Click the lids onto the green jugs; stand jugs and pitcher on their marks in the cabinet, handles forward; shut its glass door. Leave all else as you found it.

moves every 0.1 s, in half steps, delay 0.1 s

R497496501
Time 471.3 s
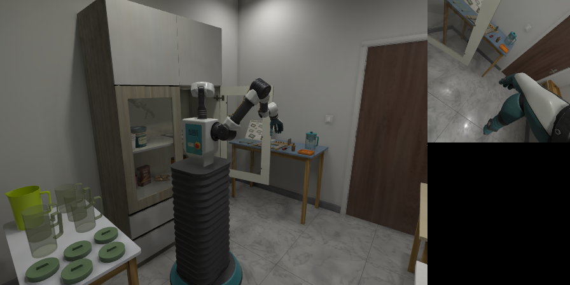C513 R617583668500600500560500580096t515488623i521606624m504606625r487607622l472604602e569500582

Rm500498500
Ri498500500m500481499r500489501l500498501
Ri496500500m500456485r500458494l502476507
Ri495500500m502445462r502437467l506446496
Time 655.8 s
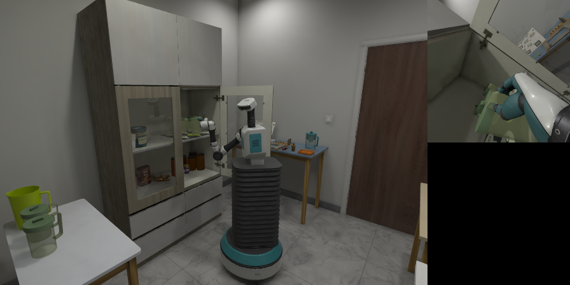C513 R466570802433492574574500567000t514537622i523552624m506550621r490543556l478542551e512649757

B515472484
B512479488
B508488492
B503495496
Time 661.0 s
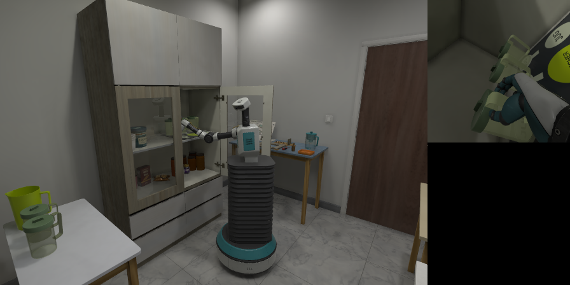C513 R398584854423486562561510579042t515518625i524574625m506574625r490541564l479539558e493614786

R552494467500484500500r500499501l500500501
R558492461502482501500
R566492457502484501500
R572494453500488500500
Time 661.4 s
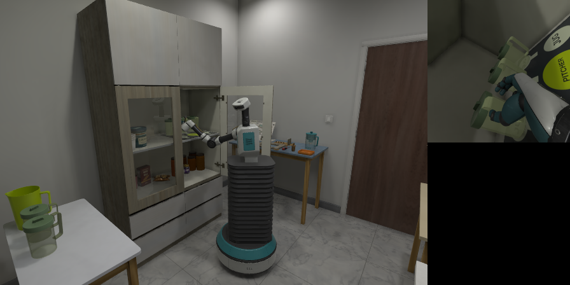C513 R406583848417486554553510584044t515517624i524576625m506576625r490540566l479539559e501630791

R583496449500494500500
R594496447
R600500447503506499500
R602504448503512497500
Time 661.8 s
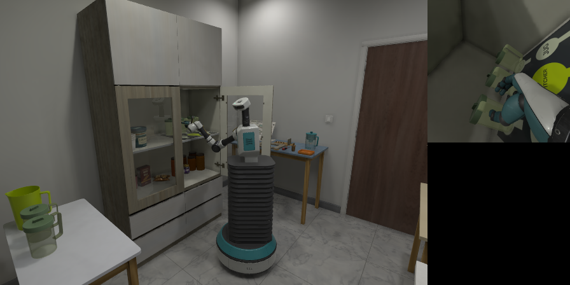C513 R423583838414487549548510587044t515517624i524576625m506576625r490540566l479539560e512641797

R601512450502520494500
R598516453503528493500
R593520455504534491500
R588522457504534491500
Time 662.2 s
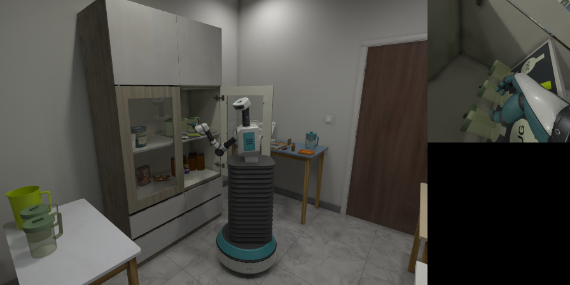C513 R444586828420489558558506581044t515517624i524576625m506576625r490540566l479539560e518651793

R571518468503530493500
R549510479503522497500
R526504489503512499500
R510500495
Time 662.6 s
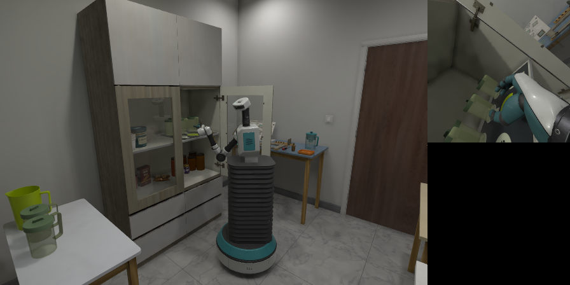C513 R458590822432491573573500569044t515517624i524576625m506576625r490540566l479539560e520660778

R503496499500502500500
hold
R501496496
B500507504
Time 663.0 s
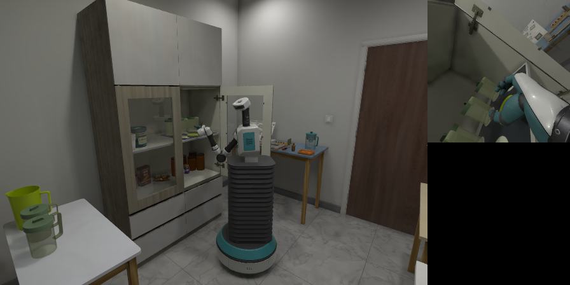C513 R460590822433491574574500567044t515517624i524576625m506576625r490540566l479539560e520660776

B500519511
B500533520
B500546528
B500556534
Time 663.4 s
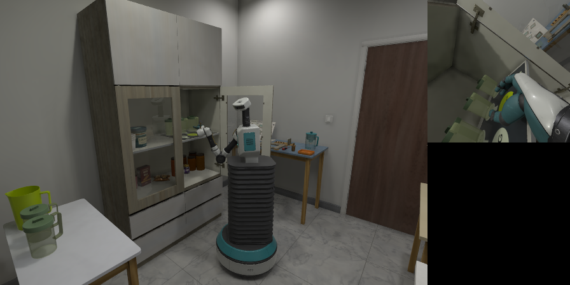C513 R456591813431492572572500569044t515517624i524576625m506576625r490540566l479539560e518660766

B499562537
B499563538
B499560536
B499553532
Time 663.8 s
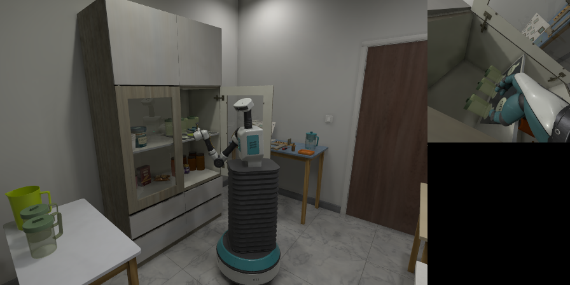C513 R446590772424491564565500576044t515517624i524576625m506576625r490540566l479539560e513660735

B499543527
B500530519
B500516510
B501505504
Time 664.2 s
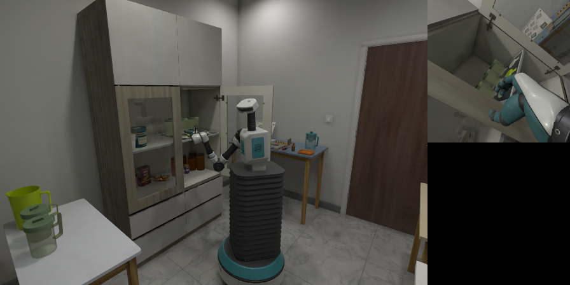C513 R442590743419491558558500581044t515517624i524576625m506576625r490540566l479539560e511660713

B505499504
B510498507
B514498511
B519498516
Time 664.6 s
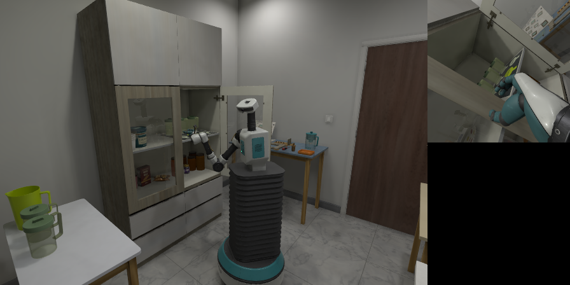C513 R439590742418491557557500582044t515517624i524576625m506576625r490540566l479539560e508660711

B524497520
B528497523
B531497526
B536496530
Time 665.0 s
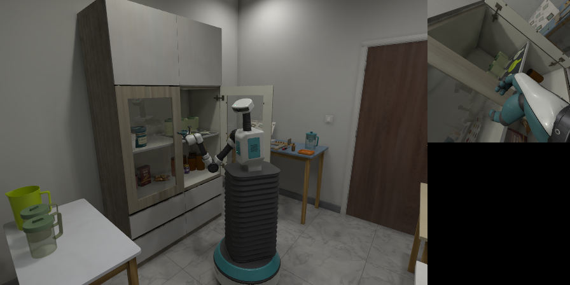C513 R425590732415491552552500585044t515517624i524576625m506576625r490540566l479539560e496660705

B539496533
B542496535
B545496537
B548495539
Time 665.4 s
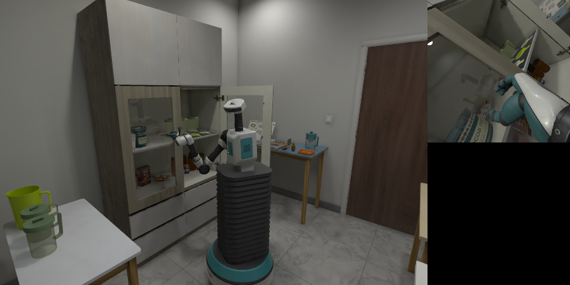C513 R403590716411491544544500590044t515517624i524576625m506576625r490540566l479539560e476660696

B550495542
B552495543
B553495544
B553495544
